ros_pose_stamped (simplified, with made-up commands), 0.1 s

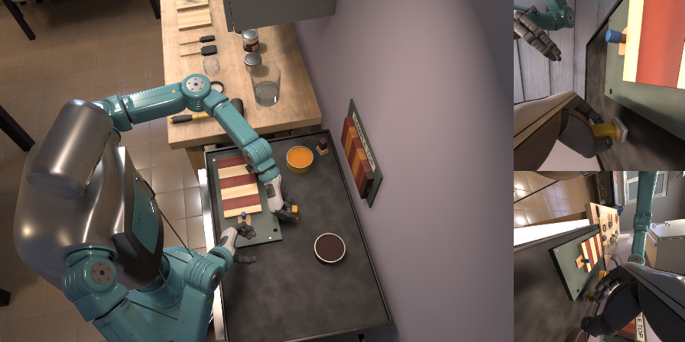R 439 -179 1097, 64 1 -77, 0 100 1, 52, tips 15 13 124, 21 80 125, 4 81 125. L 583 -56 1011, 62 -18 -76, 29 96 0, 9, tips 15 -29 124, 16 -63 124, 7 -44 70. Base. Camera 465 -576 2126, 2 52 -85, 98 -16 -7
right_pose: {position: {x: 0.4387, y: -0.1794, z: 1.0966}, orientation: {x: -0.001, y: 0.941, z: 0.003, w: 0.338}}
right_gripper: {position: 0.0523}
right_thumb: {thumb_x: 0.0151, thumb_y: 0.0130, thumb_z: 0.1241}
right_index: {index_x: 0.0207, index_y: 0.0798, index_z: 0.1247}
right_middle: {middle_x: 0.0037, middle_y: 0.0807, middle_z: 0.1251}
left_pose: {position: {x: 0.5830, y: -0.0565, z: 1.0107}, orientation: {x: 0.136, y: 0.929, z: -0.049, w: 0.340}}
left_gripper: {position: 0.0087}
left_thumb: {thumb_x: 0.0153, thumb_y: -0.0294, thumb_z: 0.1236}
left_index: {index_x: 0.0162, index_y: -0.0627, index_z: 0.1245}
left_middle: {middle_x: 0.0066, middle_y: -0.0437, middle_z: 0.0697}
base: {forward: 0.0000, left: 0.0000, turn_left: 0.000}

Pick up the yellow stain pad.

right_pose: {position: {x: 0.4386, y: -0.1792, z: 1.0966}, orientation: {x: -0.001, y: 0.941, z: 0.003, w: 0.338}}
right_gripper: {position: 0.0524}
right_thumb: {thumb_x: 0.0152, thumb_y: 0.0124, thumb_z: 0.1241}
right_index: {index_x: 0.0207, index_y: 0.0800, index_z: 0.1247}
right_middle: {middle_x: 0.0037, middle_y: 0.0808, middle_z: 0.1250}
left_pose: {position: {x: 0.5921, y: -0.0271, z: 1.0297}, orientation: {x: 0.149, y: 0.927, z: -0.053, w: 0.340}}
left_gripper: {position: 0.0000}
left_thumb: {thumb_x: 0.0172, thumb_y: -0.0467, thumb_z: 0.1180}
left_index: {index_x: 0.0185, index_y: -0.0462, index_z: 0.1186}
left_middle: {middle_x: 0.0066, middle_y: -0.0437, middle_z: 0.0667}
